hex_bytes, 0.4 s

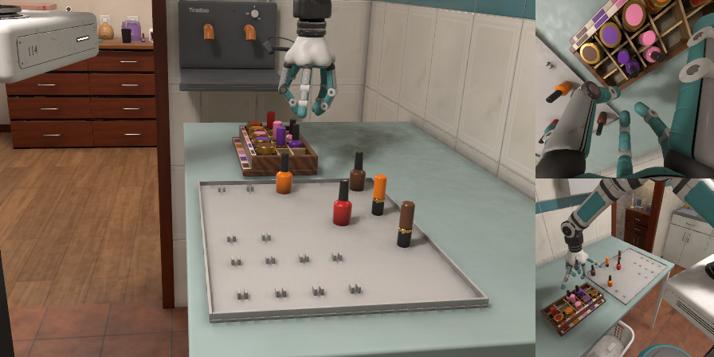R 93 254 1203, 1 100 1, 99 -1 15, 31, tips 0 -24 147, 113 -37 129, 14 19 147, -14 19 147, -113 -37 129. Base. Camera 394, 1 33 94, 100 -3 0

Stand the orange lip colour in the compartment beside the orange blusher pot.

34C9467FD8157FF800CD0800800800800800800800800800800800800800800800800800800
